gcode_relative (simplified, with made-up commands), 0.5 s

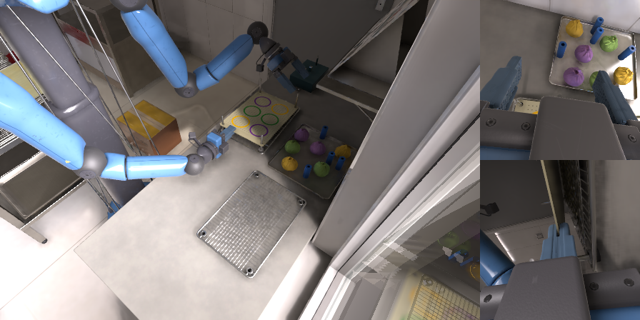R 355 303 48, 0 100 -9, 0 -9 -100, 2. L 506 519 204, 82 0 -57, 0 -100 0, 94. Base. Camera 821 -302 848, -35 50 -79, 82 57 -1

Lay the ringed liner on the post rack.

T1 G91 G1 X0.0 Y0.0 Z0.0 A-0.2 B0.1 C0.0 S41.9
